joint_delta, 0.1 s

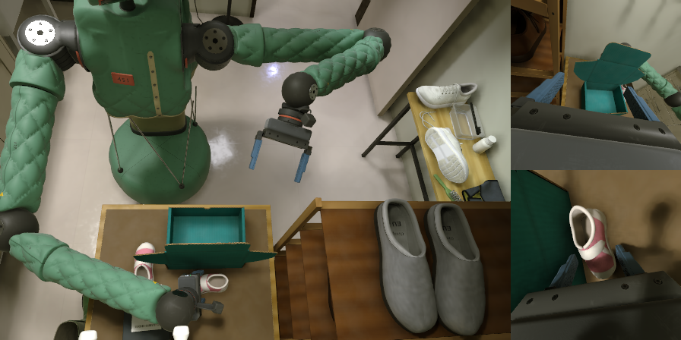R joints 75 12 -70 80 -83 95 -20, 788 161 57, -32 30 -90, 94 -1 -34, 70. L joints 62 92 -31 142 79 -55 -131, 569 358 362, 82 -32 -47, -29 -95 15, 110. Torso joints 458. Base. Camera 910 151 1133, -40 18 -90, 13 98 14

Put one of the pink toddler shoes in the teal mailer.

R494500497503495493502500 B500500500
